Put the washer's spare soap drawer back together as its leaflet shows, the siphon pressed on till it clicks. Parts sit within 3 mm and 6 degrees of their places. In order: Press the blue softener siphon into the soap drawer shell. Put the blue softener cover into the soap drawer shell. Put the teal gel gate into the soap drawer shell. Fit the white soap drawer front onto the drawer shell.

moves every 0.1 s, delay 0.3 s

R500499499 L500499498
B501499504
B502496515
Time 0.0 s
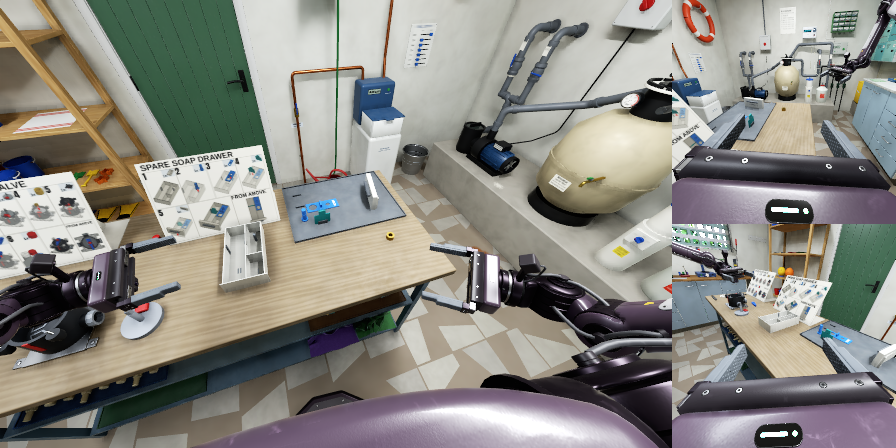C547 R549609316410519539537486592110e621523260 L414602318589507545544511411110e370566209

R501500499 B504492529
B507489543
B509486554
B510483563
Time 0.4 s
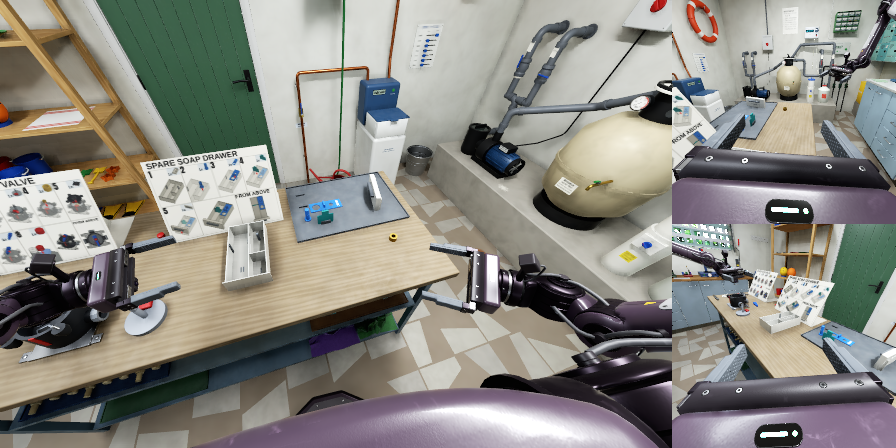C547 R549609316410519539537486592110e621523259 L414602318589507545544511411110e370566211

B511482569
B512482571
B512482571
B511482568
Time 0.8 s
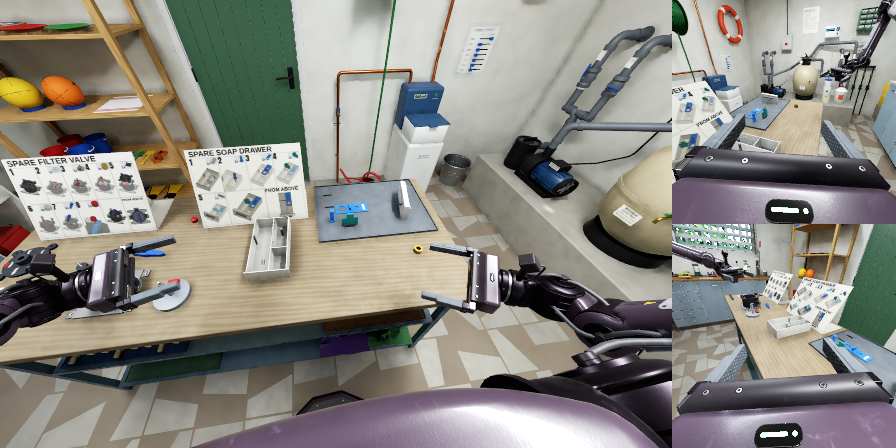C547 R549609316410519539537486592110e621523260 L414602318589507545544511411110e370566209

B510484561
L501499498 B509487551
B507490540
B504493527
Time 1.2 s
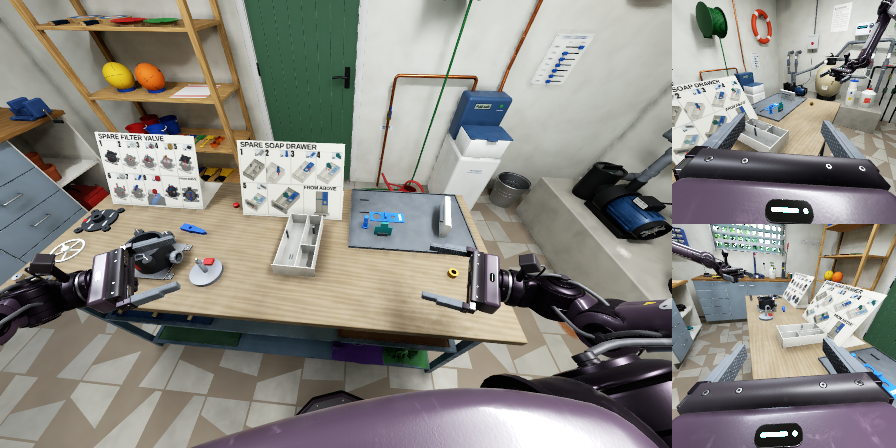C547 R549609316410519539537486592110e621523257 L414602318589507545544511411110e369566211

B501497513
hold
hold
hold
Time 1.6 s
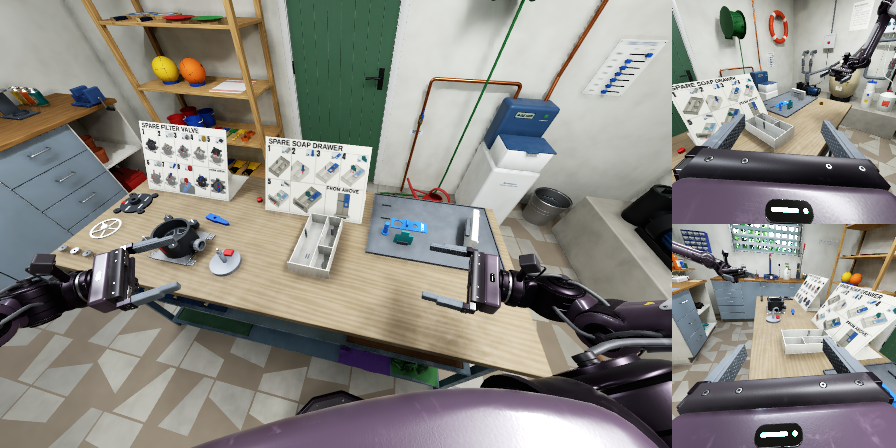C547 R549609315410519539537486592110e620523260 L414602317589507545544511411110e370566209

hold
hold
hold
hold
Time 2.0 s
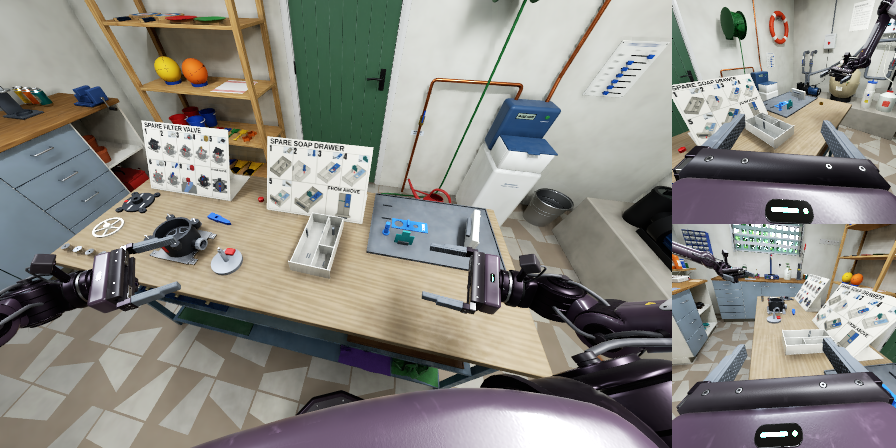C547 R549609316410519539537486592110e621523261 L414602318589507545544511411110e370566209

hold
R500507508499502499460
R501515520497504497460
R501522531496507496460
R501528538496509495500
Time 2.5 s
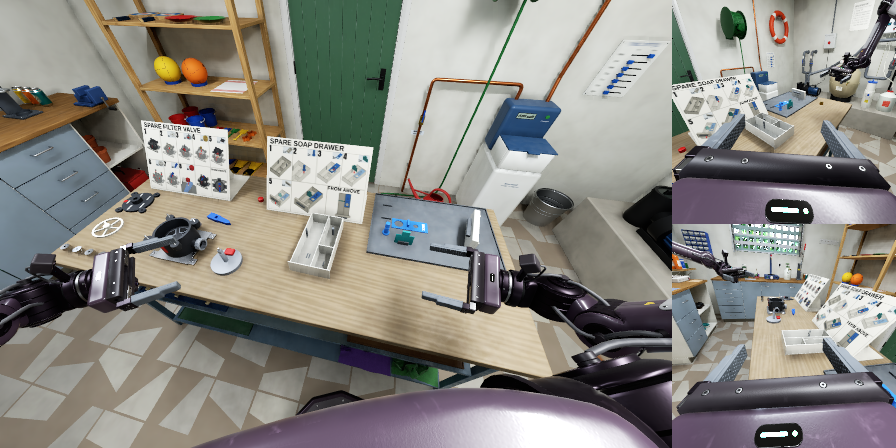C547 R549609316410519539537486592110e621523260 L414602318589507545544511411110e370566209

R502529542495510494500
R503528545494511493460
R503526546494512493462
R503524547494512493500
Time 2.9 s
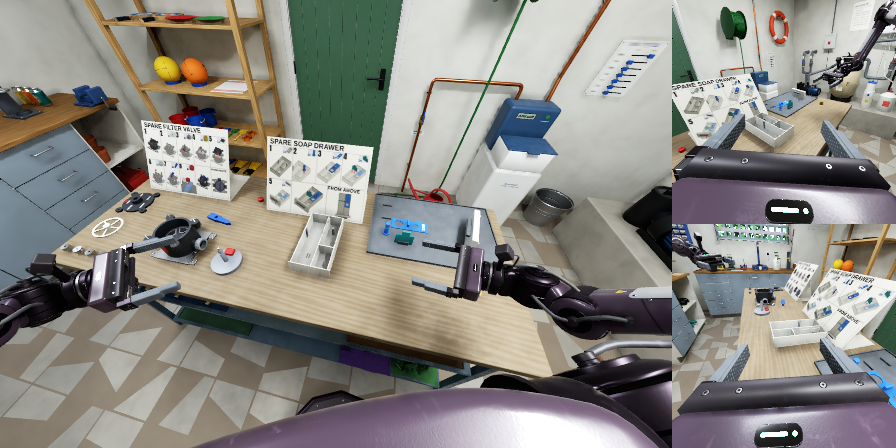C547 R550618328415526546544489589095e624533262 L414602318589507545544511411110e370566209

R504522549494513493500
R504520549494514492500
R504518548493514492500
R505516547491514493500
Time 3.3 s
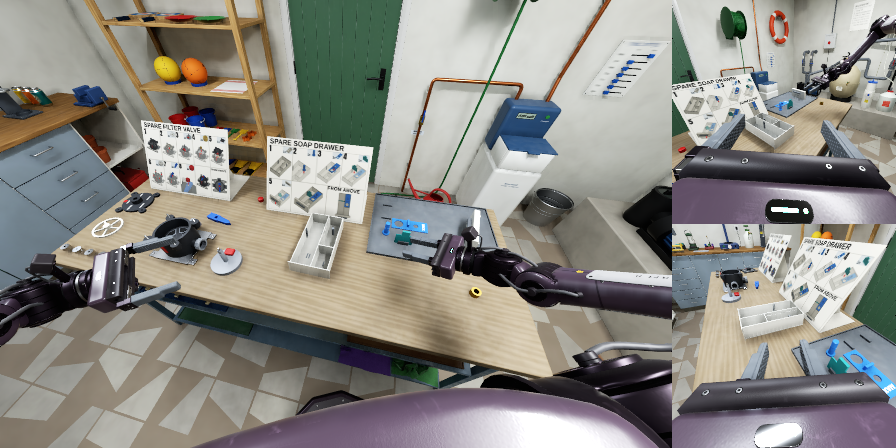C547 R551630349426538556558492581042e626548263 L414602318589507545544511411110e370566209

R504513543490514493500
R502511538490514493500
R500509531489513494500
R498508525488512494500
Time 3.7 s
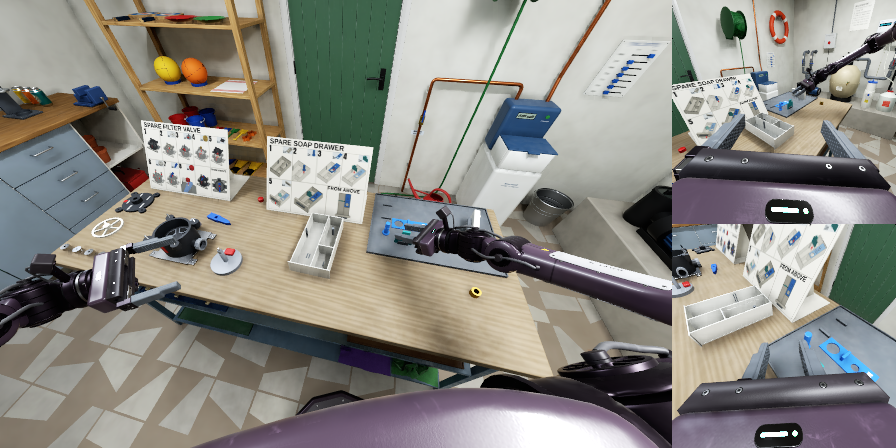C547 R553639371444551565572493569042e624568266 L414602318589507545544511411110e370566209

R495506519487510494500
R492505512487507495500
R493503506489505496500
R495501502493503498500
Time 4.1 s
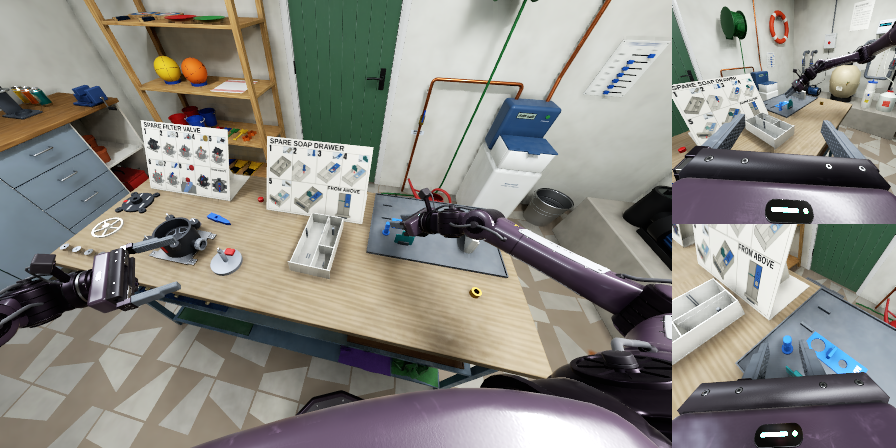C547 R553644387464569563585497553042e613583279 L414602317589507545544511411110e370566209

R498500500497502499500
R500500499
R501499499500500500500
hold
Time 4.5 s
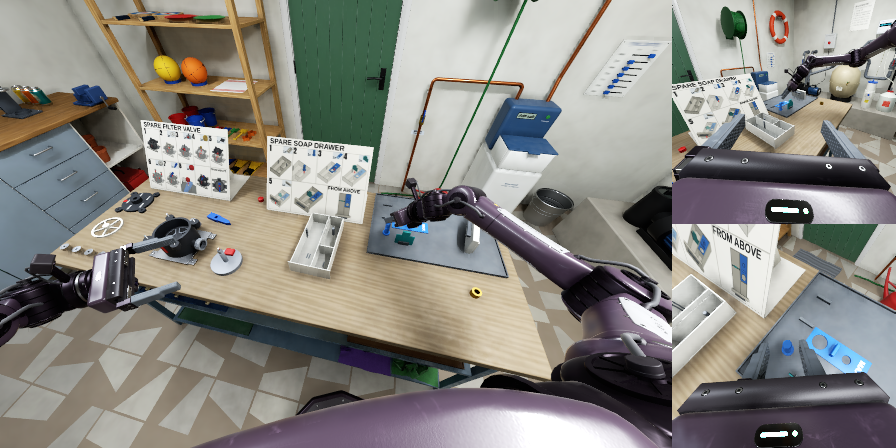C547 R550645390470578555588500547042e608585285 L414602317589507545544511411110e371566208

R501501499
R502507499
R504514500
R502517502
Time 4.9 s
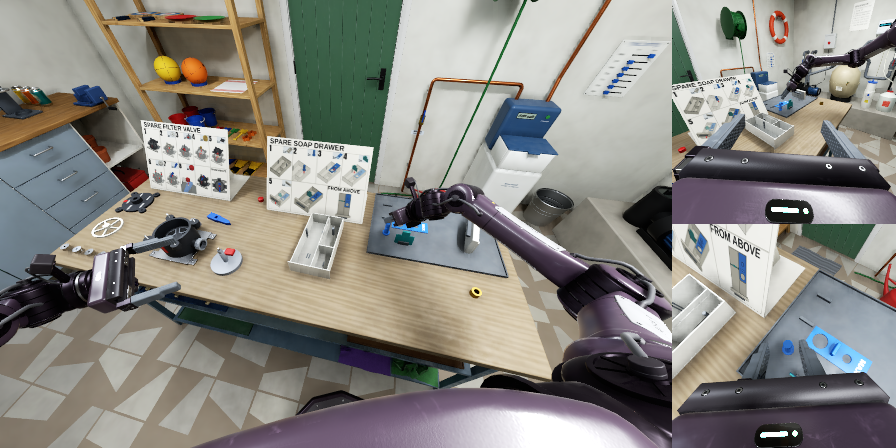C547 R550646390471579555588500547042e607586286 L414602317589507544544511411110e370566209

R500517504
R498515505
R497513506500500500500
R497513505
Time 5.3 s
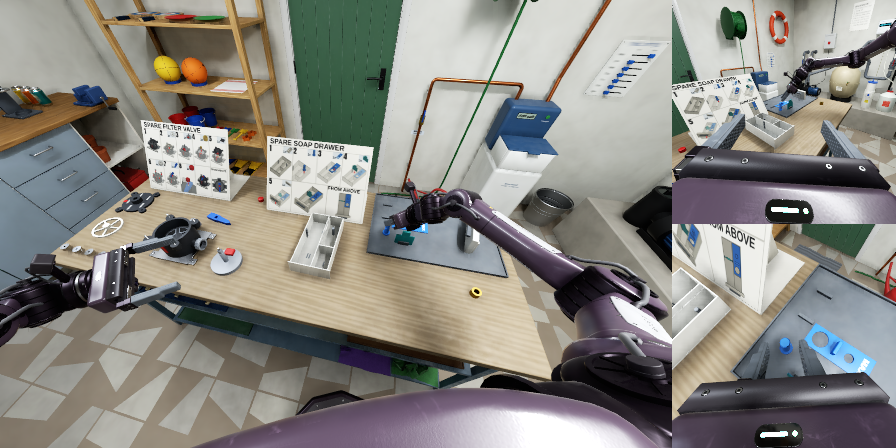C547 R551651390471579554588500547042e606587286 L414602317589507545544511411110e370566209

R498511504
R499506502
hold
hold
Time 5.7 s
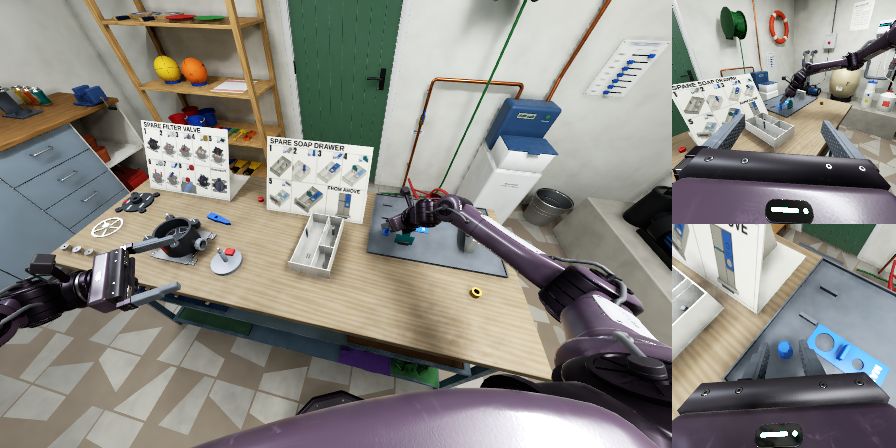C547 R549658393471579554588500547042e602590288 L414602317589507545544511411110e370566209

hold
R501499499
hold
R501498499
hold
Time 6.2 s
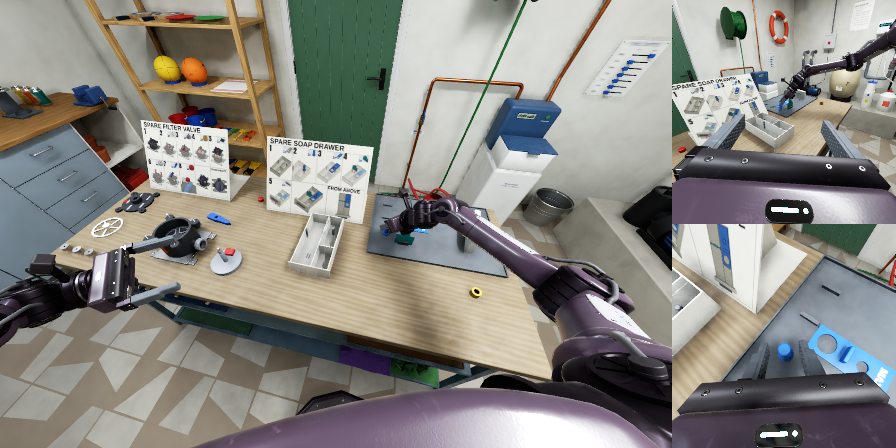C547 R549659394471579554588500547042e601591289 L414602317589507544544511411110e370566209

hold
R501499499
hold
R501499499500500500460
R501499499500500500460
R501500499500500500460
R500500499500500500463
R500499499
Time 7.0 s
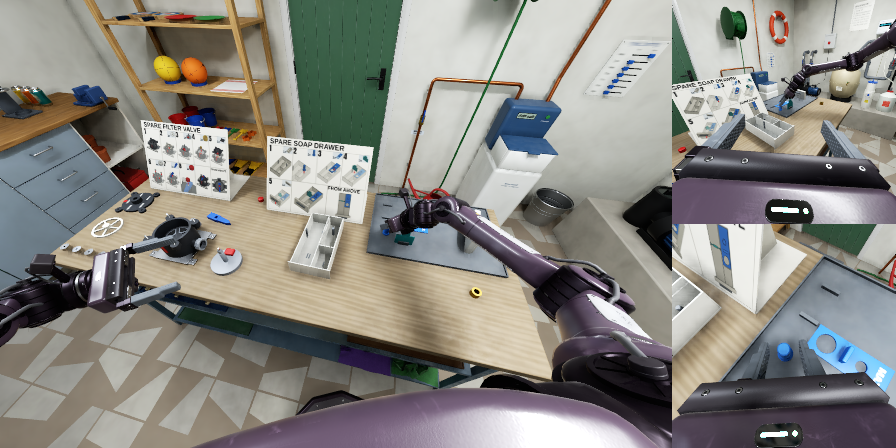C547 R549659394471579554588500547042e601591289 L414602317589507545544511411110e370566209

hold
hold
hold
hold
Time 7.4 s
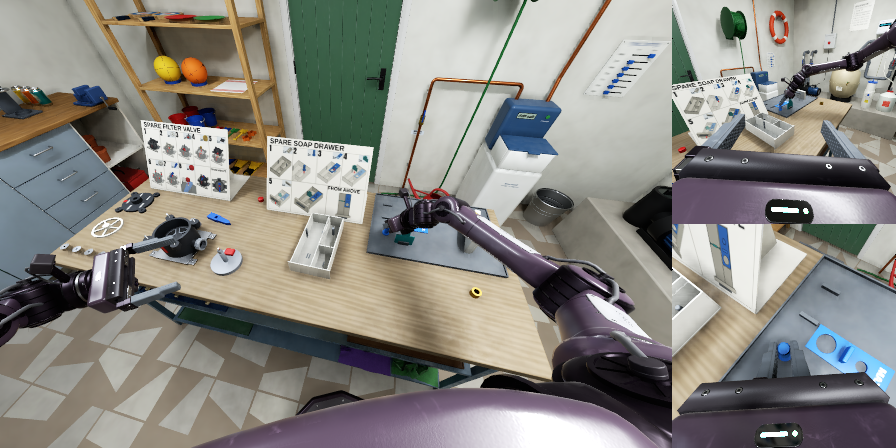C547 R549659394471579554588500547017e601591289 L414602317589507544544511411110e370566209

hold
R501487498
R500475498
R496468499500499500500
R488467499500497500500
R471475499500495500500
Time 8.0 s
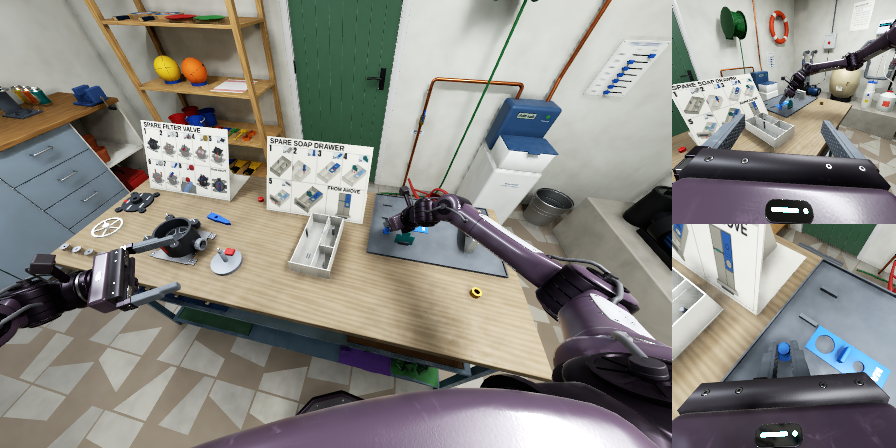C547 R549655394471579554588500547017e602590288 L414602317589507544544511411110e370566208

R455486499500492500500
R447494498500491500500
R445496498500491500500
R444498497500490500500
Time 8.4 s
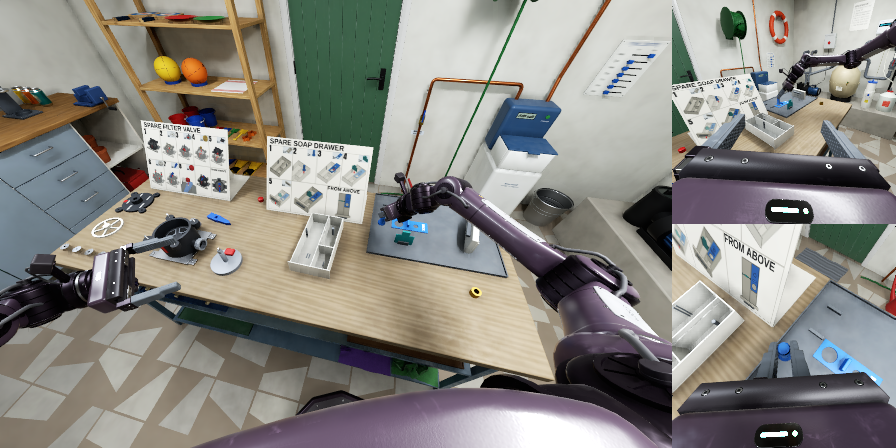C547 R537644394467579552584500554017e599587294 L414602317589507545544511411110e370566209

R445498498500490500500
R448499497500491500500
R452499497500492500500
R463499498500494501500
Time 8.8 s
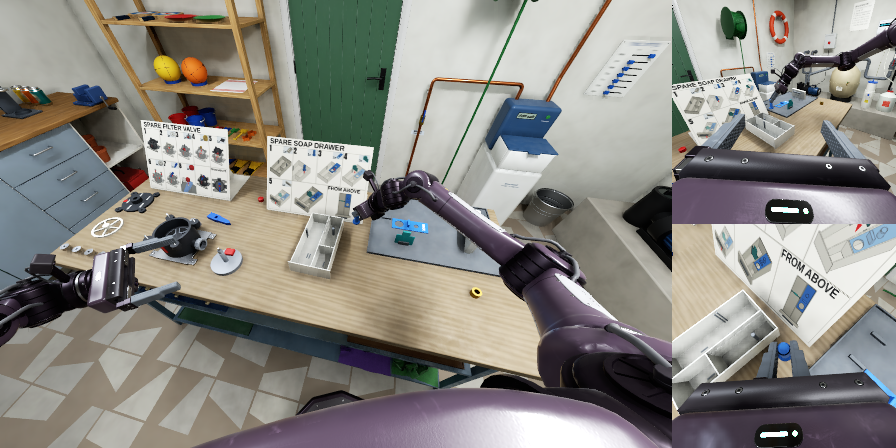C547 R516643394461579547577500564017e590589299 L414602317589507545544511411110e371566208

R476499498501495501500
R490498498
R499499498
R502499499500500500500
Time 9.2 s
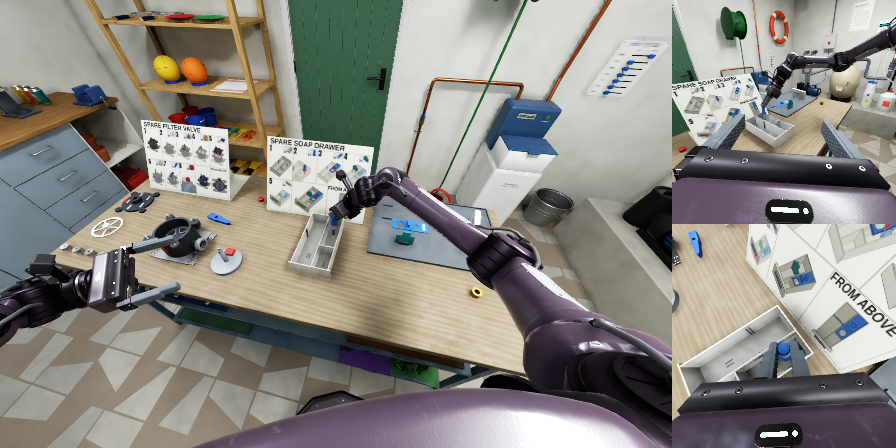C547 R497643393456579542569500572017e578589306 L414602317589507545544511411110e371566208

hold
R501500499
R501503500498500498500
R501507500495500495500
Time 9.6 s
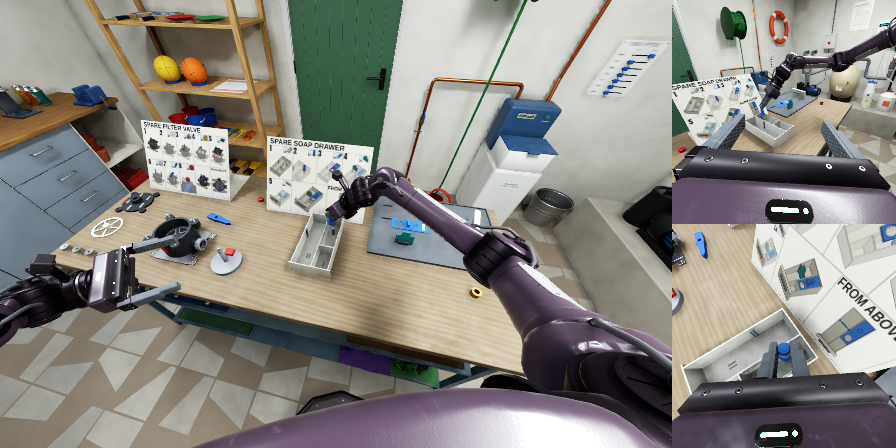C547 R495643393455579542568500573017e576589307 L415602317589507544544511411110e371566208

R502508501494500494500
R502510501494500493500
R502510500494500493500
R502508500495500494500
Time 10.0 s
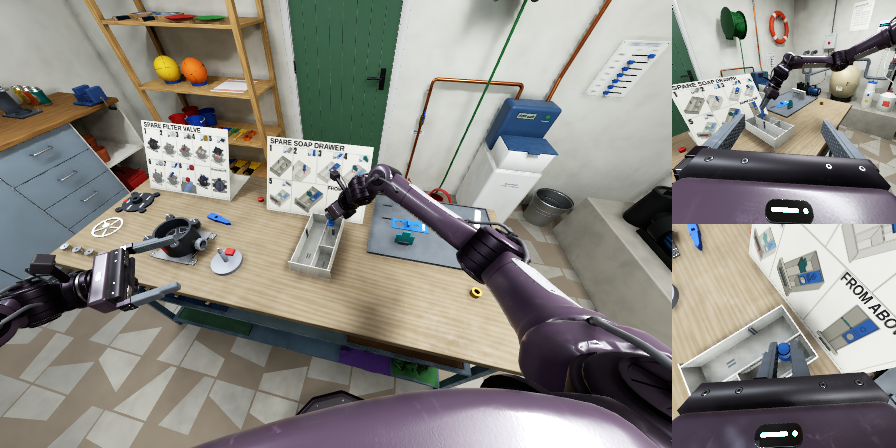C547 R495645394459583538568500573017e573588309 L414602317589507545544511411110e371566208

R502507499497500497500
R502507498
R503504498
R504501497
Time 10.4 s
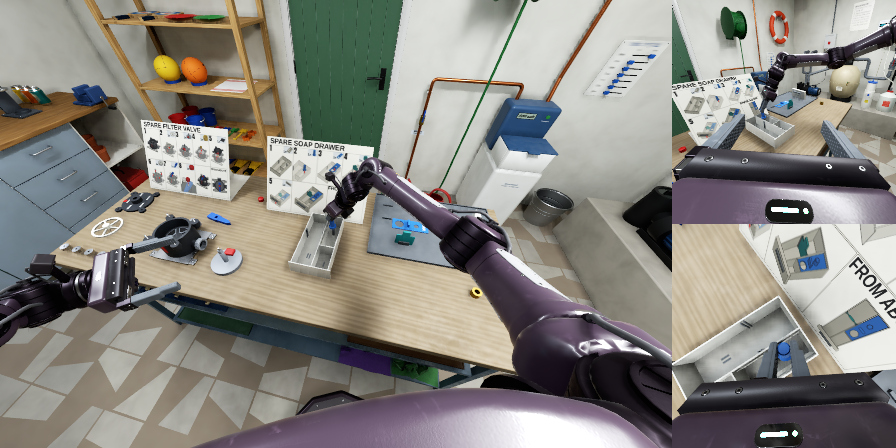C547 R495649394467589531568500573017e564584312 L415602317589507544544511411110e371566208

R504501497
R504502497
R503500497502500503500
R503499496505500506500
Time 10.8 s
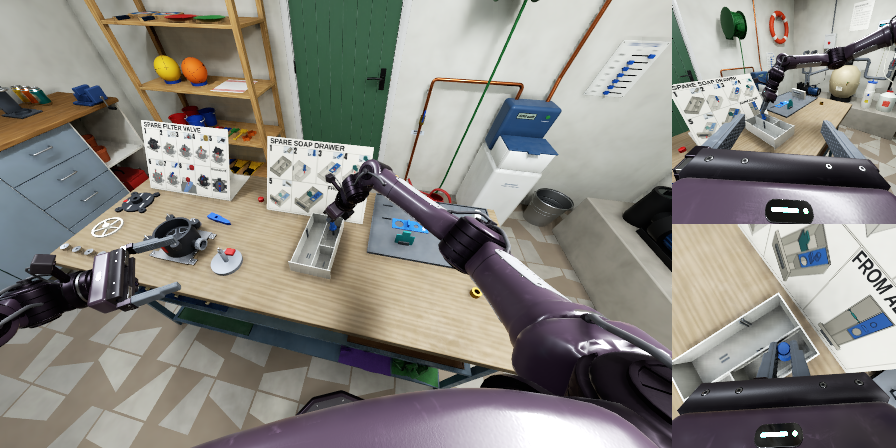C547 R496651394467589531568500573017e564585312 L415602317589507544544511411110e371566208

R503498496508500508500
R504499497508500509500
R503500498506500507500
R501501499503500504500e504509493
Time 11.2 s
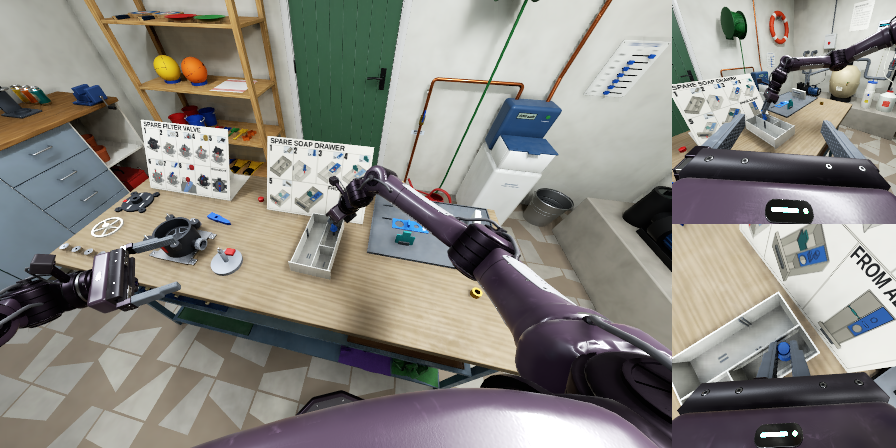C547 R497652393462586535568500573017e569587310 L415602317589507544544511411110e371566208

R500501499
hold
hold
hold
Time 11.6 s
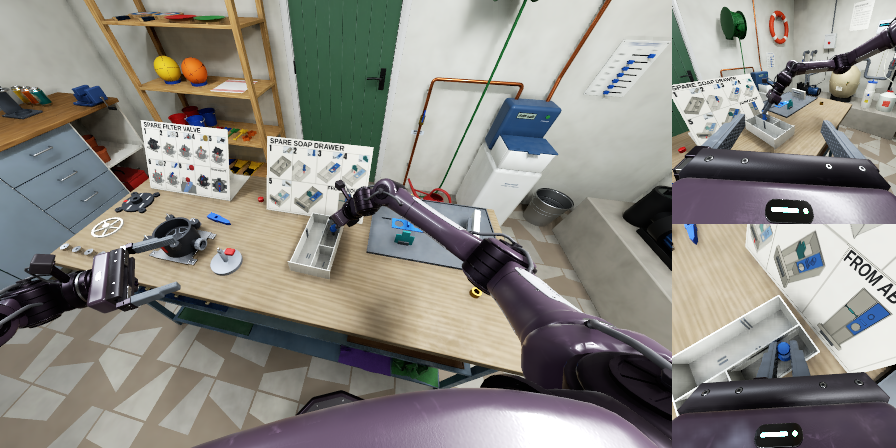C547 R497652392455579541568500573017e576592305 L414602317589507544544511411110e370566209

R501507499
R501515499
R501516499
R501512499501500500500
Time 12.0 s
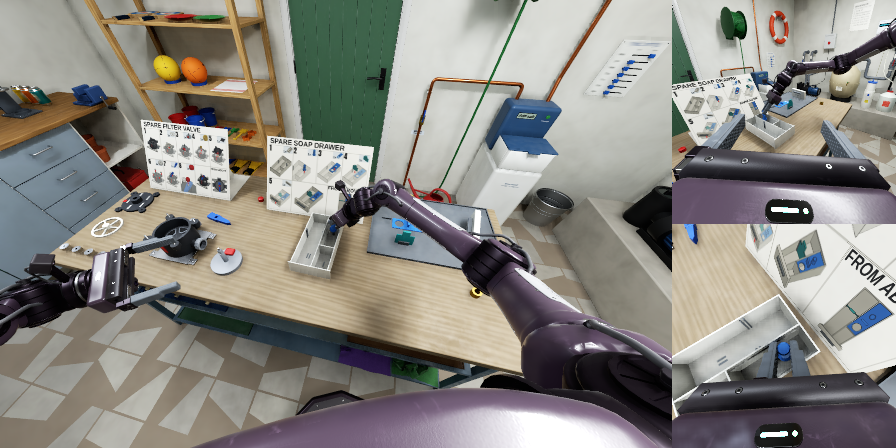C547 R497652393455579541568500573017e576592305 L414602317589507544544511411110e371566208

R502510498
R502509498
R502512498
R502516499
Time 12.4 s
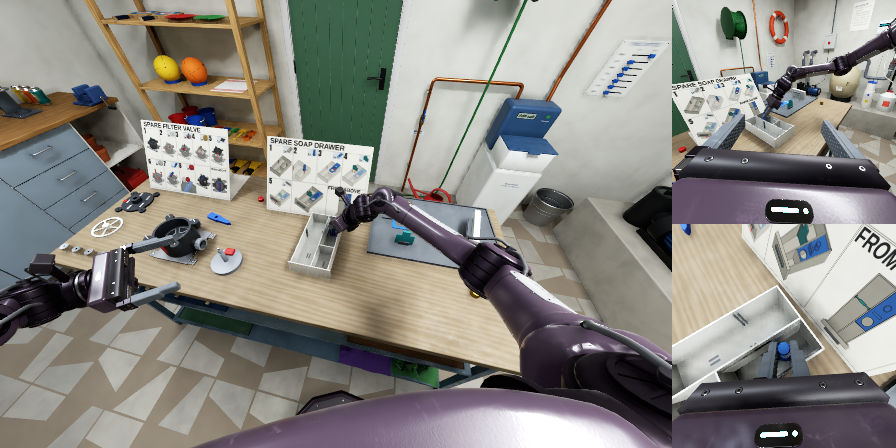C547 R497658393455579542568500573017e574594304 L414602317589507545544511411110e371566208

hold
hold
R502510498
R502505498
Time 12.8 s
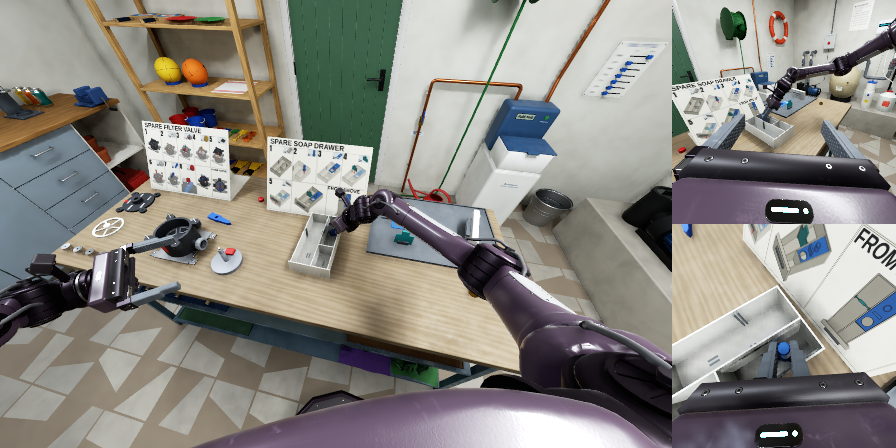C547 R497659394454578543568500573017e574594306 L414602318589507545544511411110e370566210

R502500498
R502495498
hold
hold
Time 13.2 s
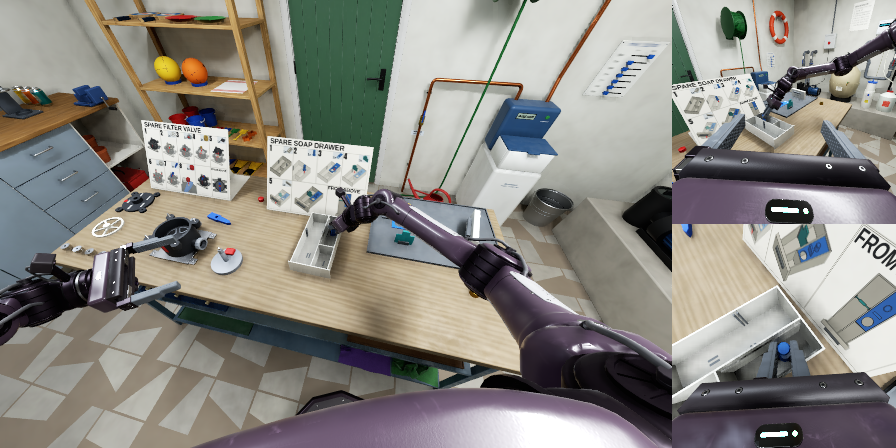C547 R497659393454578543568500573017e574594304 L414602318589507545544511411110e371566209

R501496498
hold
hold
hold
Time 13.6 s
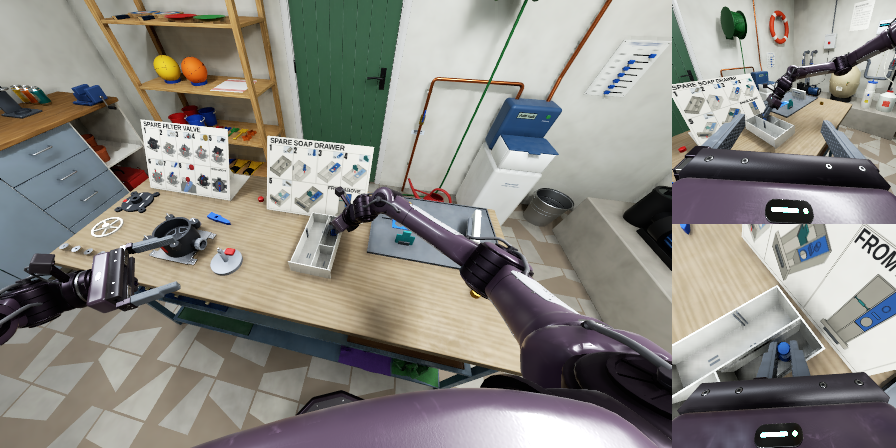C547 R497658392456579542568499573017e575594304 L414602317589507544544511411110e371566208

R501500499
R501502499
R501502498
hold
hold
